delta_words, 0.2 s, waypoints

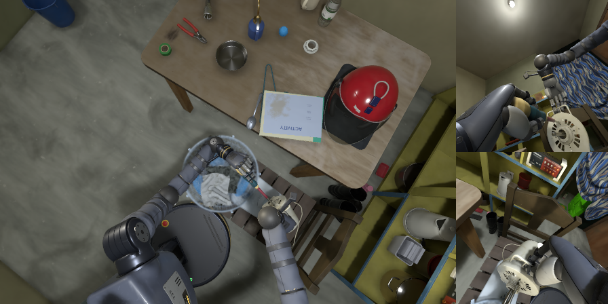R 212 1009 -119, -1 97 25, 73 18 -66, 0, tips 16 43 123, 21 52 126, 4 48 122, -13 46 120, -28 48 108. L 87 1020 20, 68 22 -70, -24 97 7, 15, tips 23 -29 123, 24 -61 125, 6 -56 123, -10 -43 56, -22 -41 51. Camera 1897, -1 99 13, 100 1 0

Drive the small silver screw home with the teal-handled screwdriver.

R left 2 down 6 away 2 tipaway 0t504535480i497472485m500496497r501497499l503497499 L right 3 down 1 near 6 tipaway 16 cw 6 tipright 18 close 14t491469488i497520492m499509494r500500500l501500500
